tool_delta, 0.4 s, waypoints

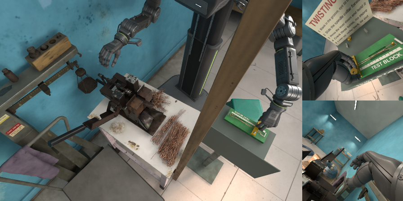R -201 639 558, -35 74 -57, -39 -67 -63, 35, tips 12 15 105, 18 63 106, 3 63 105, -10 64 102, -23 65 92. L 518 845 352, 6 99 10, 46 -12 88, 17, tips 16 -23 104, 20 -52 104, 5 -54 104, -8 -35 47, -18 -35 43. Base. Camera 925, -2 87 50, 100 2 0

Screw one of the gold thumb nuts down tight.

R501500500500500500501t500499500i500501500m500500500r500500500l500500500 L499500501502487621485t493482494i500503500m500505498r499500500l500500500 B500500500
